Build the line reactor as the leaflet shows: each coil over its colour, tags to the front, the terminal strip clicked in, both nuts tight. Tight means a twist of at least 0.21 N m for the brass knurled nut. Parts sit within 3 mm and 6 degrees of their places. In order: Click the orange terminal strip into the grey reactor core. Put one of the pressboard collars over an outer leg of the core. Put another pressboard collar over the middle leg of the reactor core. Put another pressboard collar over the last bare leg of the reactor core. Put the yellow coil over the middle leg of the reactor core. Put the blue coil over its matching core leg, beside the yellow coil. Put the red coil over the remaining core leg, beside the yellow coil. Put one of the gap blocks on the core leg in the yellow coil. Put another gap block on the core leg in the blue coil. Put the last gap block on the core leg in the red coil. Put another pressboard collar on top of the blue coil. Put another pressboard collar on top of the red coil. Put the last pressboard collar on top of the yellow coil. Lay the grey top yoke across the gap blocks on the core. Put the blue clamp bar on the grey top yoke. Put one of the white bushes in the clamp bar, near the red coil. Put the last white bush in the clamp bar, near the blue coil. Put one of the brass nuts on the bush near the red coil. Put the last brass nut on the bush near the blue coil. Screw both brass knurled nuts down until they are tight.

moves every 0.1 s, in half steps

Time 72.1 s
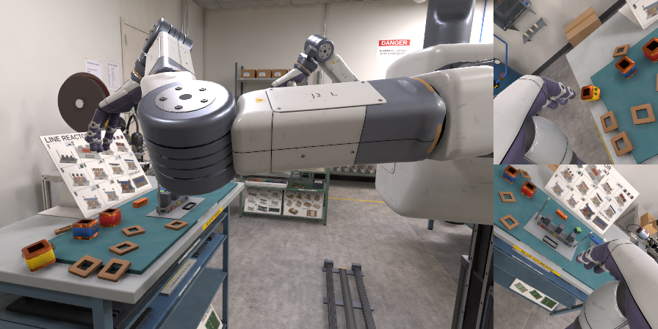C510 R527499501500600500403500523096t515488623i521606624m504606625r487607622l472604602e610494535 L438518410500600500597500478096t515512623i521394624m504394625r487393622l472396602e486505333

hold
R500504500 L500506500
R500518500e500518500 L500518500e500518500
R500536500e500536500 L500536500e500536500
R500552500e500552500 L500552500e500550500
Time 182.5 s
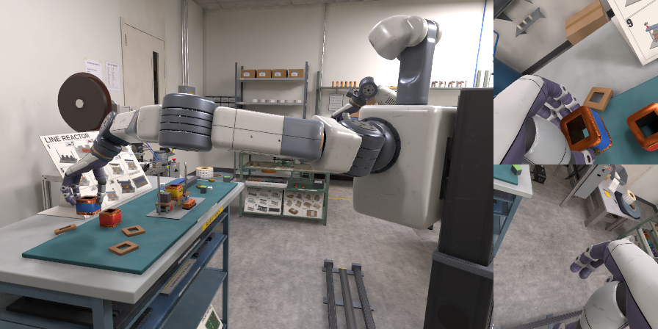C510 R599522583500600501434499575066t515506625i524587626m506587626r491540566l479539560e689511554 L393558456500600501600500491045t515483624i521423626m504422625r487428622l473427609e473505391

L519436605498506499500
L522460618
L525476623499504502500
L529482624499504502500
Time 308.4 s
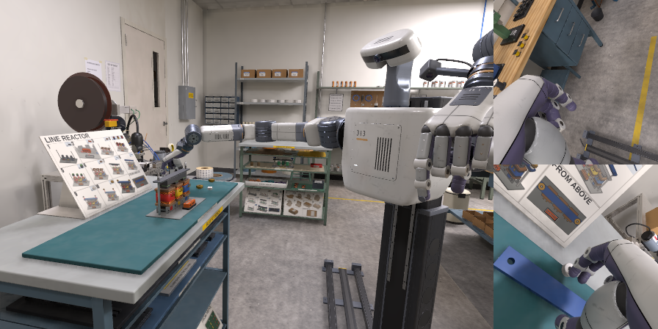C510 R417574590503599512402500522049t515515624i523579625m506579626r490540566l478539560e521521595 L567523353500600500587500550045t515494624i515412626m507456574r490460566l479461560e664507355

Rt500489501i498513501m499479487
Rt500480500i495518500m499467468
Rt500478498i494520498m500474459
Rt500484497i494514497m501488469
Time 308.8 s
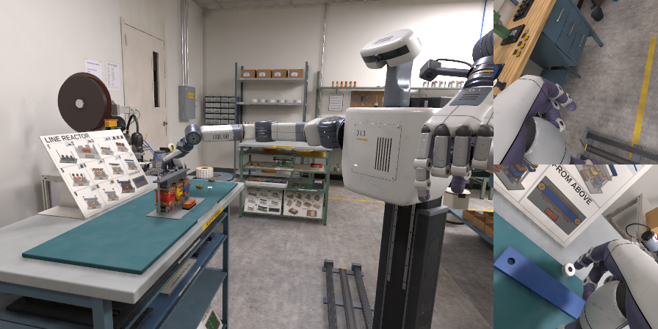C510 R417574590503599512402500522062t515496625i519599626m505546593r490540566l478539560e521521595 L567523353500600500587500550045t515494624i515412626m507456574r490460566l479461560e664507355

Rt500492498m501498483
Rm500500492
Rm500500496
hold
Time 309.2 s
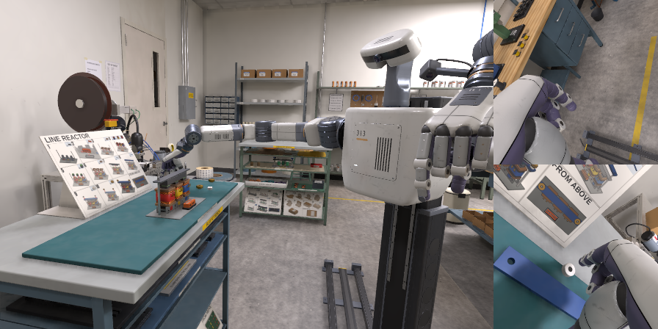C510 R417574590503599512402500522071t515488623i515604624m506544575r490540566l478539560e521521595 L567523353500600500587500550045t515494624i515412626m507456574r490460566l479461560e664507355

hold
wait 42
R499504504t500515501i500490501
R499506510503500500500t500517499i500488501
R500508516t500514496i500488499
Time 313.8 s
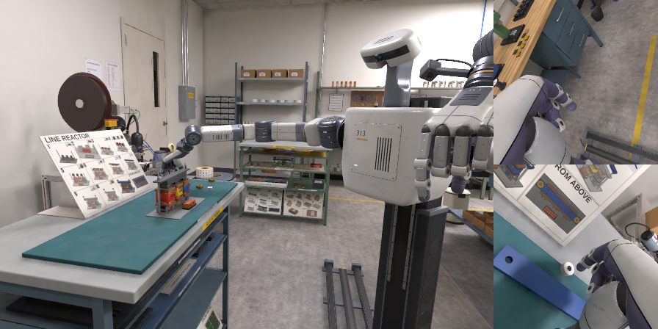C510 R417575591503599513402500522051t515503623i515593625m506544575r490540566l478539560e521521595 L567523353500600500587500550045t515494624i515412626m507456574r490460566l479461560e664507355

R501510517504500501500t500510490i500488489
R500514518504500501500t501511485i501487483
R500516518506500500500t501512487i501490485
R498520520506500500500t500504497i500499500
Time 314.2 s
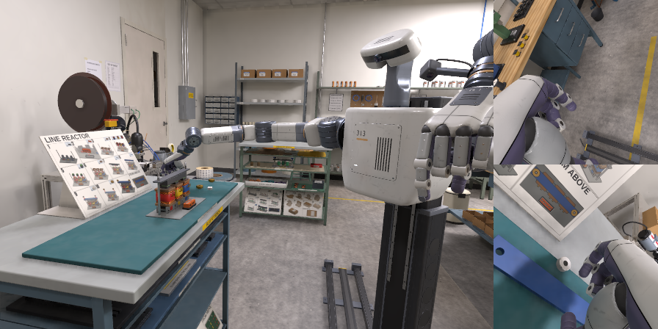C510 R417577595503599515402499522028t516517608i516577609m506544575r490540566l478539560e521522595 L567523353500600500587500550045t515494624i515412626m507456574r490460566l479461560e664507355

R498524517506500500500t500509498i500493500m500500498r500500498l501501498
R498528511t500504498i500498498m500500499r500500499l501500500
R499528504t501511495i502490494m500500498r500500498l500500499
R502526501t502516493i503483490m500500497r500500497l500500497
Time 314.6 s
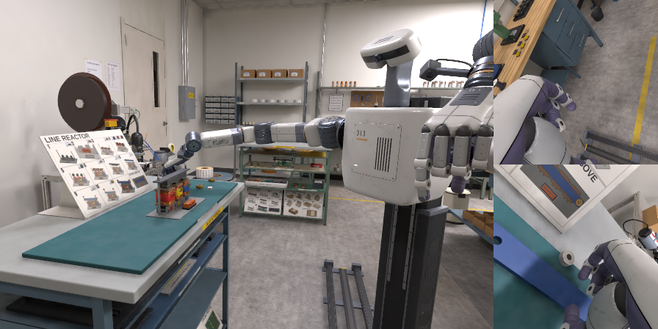C510 R416583597503598517402499522015t516526605i517570607m506544573r490540564l479539558e520523594 L567523353500600500587500550045t515494624i515412626m507456574r490460566l479461560e664507355

R500524500t500496501i500502500m500500501r500500501l500500501
R500520500
R500516500t499488503l500500502
R503512500r500500501
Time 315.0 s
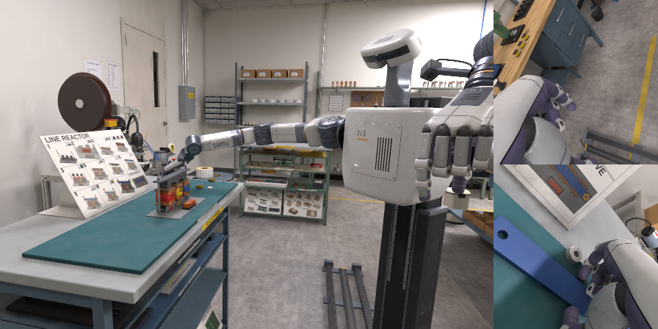C510 R417586596503598517402499522023t516520606i517574608m506544574r490540566l479539559e520524594 L567523353500600500587500550045t515494624i515412626m507456574r490460566l479461560e664507355

R500508500
hold
hold
Rt501510500i500494501
Rt501504500i500499500
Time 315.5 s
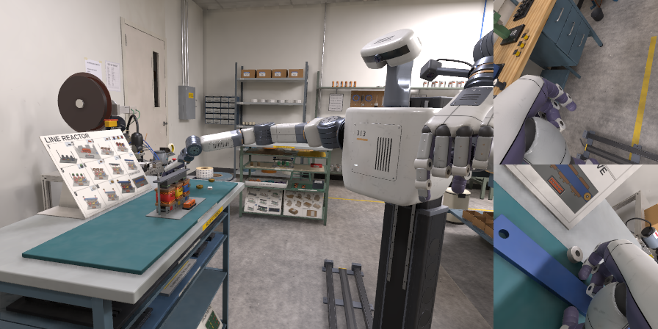C510 R417586596502598517402498522019t517524607i517573608m506544574r490540566l478539559e520524594 L567523353500600500587500550045t515494624i515412626m507456574r490460566l479461560e664507355

Rt500502499i500496499m500500499r500500499l500500499
Rt500503498i501494498m500500497r500500497l501500497
Rt500507497i501491497
Rt501507498i501492498m500500497r500500497l501501497
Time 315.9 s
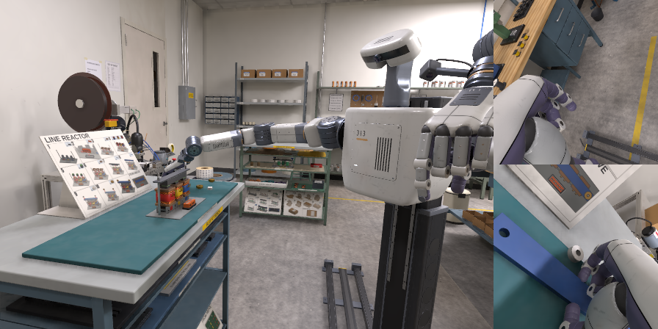C510 R417587597503598517402499522016t517525605i517569606m506544571r490540563l479539557e520524594 L567523353500600500587500550045t515494624i515412626m507456574r490460566l479461560e664507355

Ri501494499m500500497r500500497
Ri501493499m500500497l500500498
Rt501507498i501492498m500500497r500500497l500500498
Rt501508498m500500497l500501498
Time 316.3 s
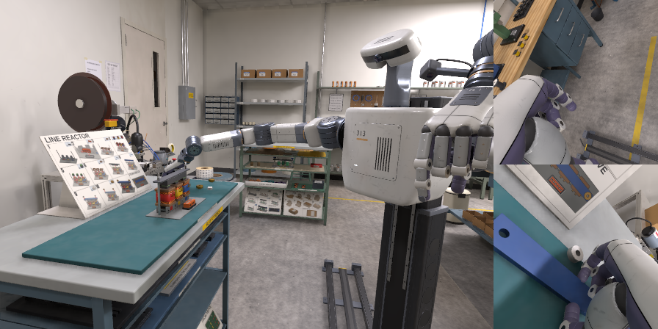C510 R417586596503598517402499522016t517526606i517569607m506544567r490540560l479540554e520524594 L567523353500600500587500550045t515494624i515412626m507456574r490460566l479461560e664507355

R500490500t501509497i501491497m500500497r500501497l500501498
R500470500m500500497l500501498
R498438499
R501410493t501510497m500501498r500501499l500501499
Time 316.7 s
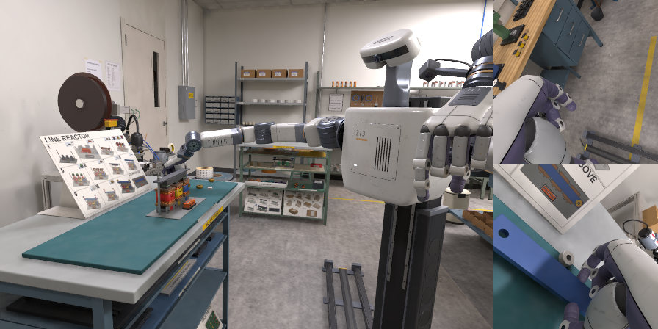C510 R417577596503598517402499522016t517526606i517568607m506544564r490541557l478541552e521522595 L567523353500600500587500550045t515494624i515412626m507456574r490460566l479461560e664507355

R503396479
R506394460
R508406440r499501499
R511420421
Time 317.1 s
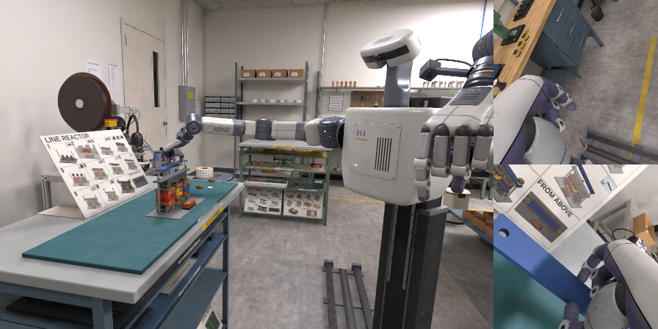C510 R418560588502598517402498522016t517526607i517568607m506545563r490542556l478542551e521520595 L567523353500600500587500550045t515494624i515412626m507456574r490460566l479461560e664507355

R514438406
R515452396
R516464391
R516470388
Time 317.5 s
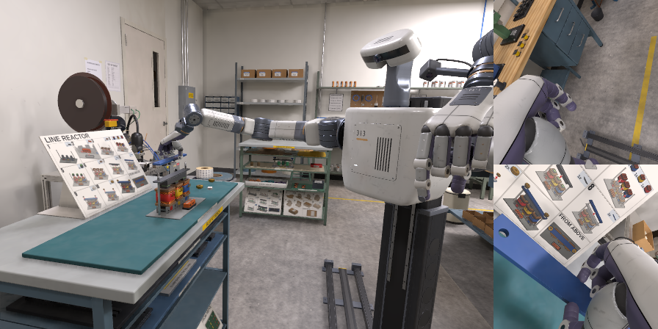C510 R421552568502598517402498522016t517526607i517568607m506545563r490542556l478542551e518519592 L567523353500600500587500550045t515494624i515412626m507456574r490460566l479461560e664507355

R517472387e467492468
R515472386e465492461
R516472388
R517474387
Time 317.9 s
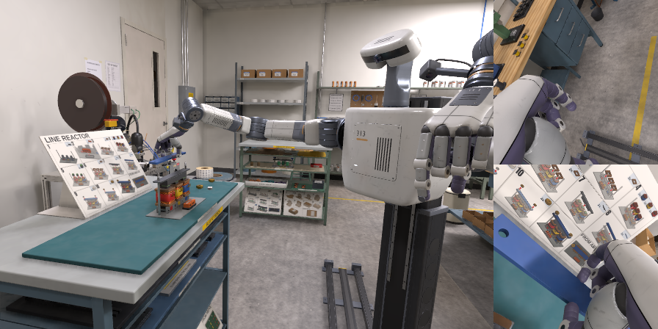C510 R424547547502598517402498522016t517526607i517568607m506545563r490542556l478542551e512519585 L567523353500600500587500550045t515494624i515412626m507456574r490460566l479461560e664507355

R516474388
R515474386
R516480388
R516492388
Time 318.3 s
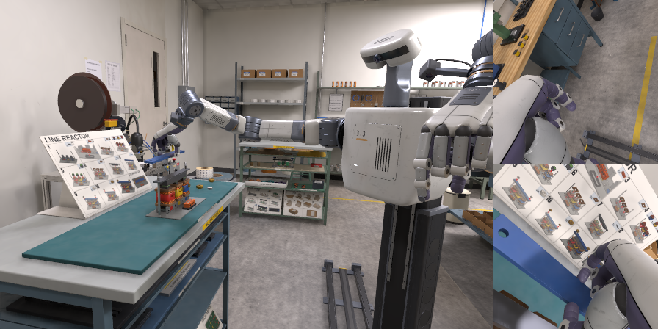C510 R427542525503598517402499522016t517526607i517568607m506545563r490542556l478542551e504518574 L567523353500600500587500550045t515494624i515412626m507456574r490460566l479461560e664507355

R514510408
R509526439e484502467
R504532471e493502486
R502520491e497502495
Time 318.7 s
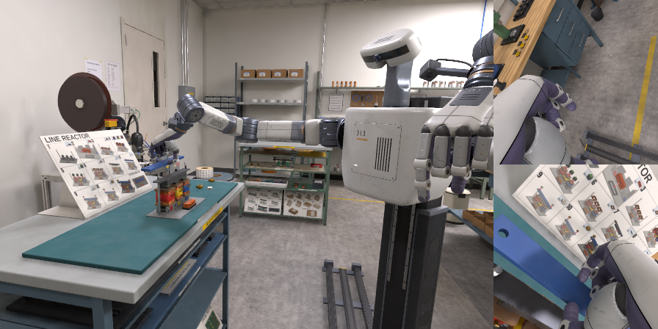C510 R429547514503598518402499522016t518526607i517568607m506545563r490542556l478542551e500519566 L567523353500600500587500550045t515494624i515412626m507456574r490460566l479461560e664507355

R501506498
Rt500509496i502491496r500501500
hold
hold
